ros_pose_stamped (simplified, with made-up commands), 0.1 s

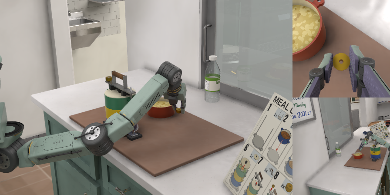R 916 77 1114, 29 53 -80, 87 -49 0, 25. Base. Camera 422 -1578 1819, 20 91 -36, 97 -22 -3
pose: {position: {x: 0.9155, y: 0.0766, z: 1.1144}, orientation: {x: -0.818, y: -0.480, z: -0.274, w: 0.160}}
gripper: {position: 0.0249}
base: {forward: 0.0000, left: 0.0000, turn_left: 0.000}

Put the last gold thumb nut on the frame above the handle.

pose: {position: {x: 0.8909, y: 0.0645, z: 1.1396}, orientation: {x: -0.818, y: -0.480, z: -0.274, w: 0.161}}
gripper: {position: 0.0000}
base: {forward: -0.0002, left: 0.0001, turn_left: 0.000}
